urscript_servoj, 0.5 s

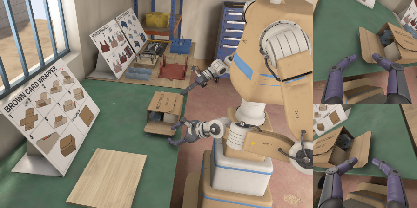R joints -14 43 -50 123 22 -31 145, 323 -176 31, 75 38 -55, 9 -87 -48, 35, tips 0 -26 146, 0 26 147. L joints -26 29 -20 123 -6 -29 142, 330 182 30, 73 -40 -55, -12 -87 48, 36, tips 0 26 146, 0 -26 147. Torso joints 536. Base. Camera 259 987 664, 15 -84 -52, -98 -19 2
servoj([-0.2368, 0.7591, -0.8656, 2.1533, 0.3879, -0.5374, 2.5281]) # right
rq_move(184) # right
set_thumb([0.000, -0.026, 0.146]) # right
set_index([0.000, 0.026, 0.147]) # right
servoj([-0.4596, 0.5063, -0.3449, 2.1395, -0.1110, -0.5035, 2.4739]) # left
rq_move(183) # left
set_thumb([0.000, 0.026, 0.146]) # left
set_index([0.000, -0.026, 0.147]) # left
set_torso([0.536])
set_base([0.000, 0.000, 0.0000])

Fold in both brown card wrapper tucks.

servoj([-0.2313, 0.6603, -0.8850, 2.1214, 0.4179, -0.5569, 2.4669]) # right
rq_move(182) # right
set_index([0.000, 0.026, 0.146]) # right
servoj([-0.4430, 0.4263, -0.3886, 2.1169, -0.0781, -0.5326, 2.4193]) # left
rq_move(182) # left
set_thumb([0.000, 0.027, 0.147]) # left
set_base([0.000, 0.000, -0.0001])
